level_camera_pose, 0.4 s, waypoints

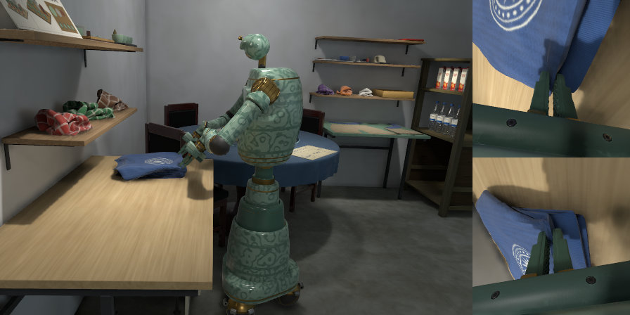R -295 533 2006, -66 74 -15, 72 68 14, 7. L -252 535 1783, -66 74 -13, 72 67 16, 7. Base. Camera 1397, 1 26 97, 100 -5 0
R426633752434574485572568514007 L437634696434574487572567516007 B500500500

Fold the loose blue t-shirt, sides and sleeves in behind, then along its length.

R425632751434574485572567514006 L436633695435574487573567516005
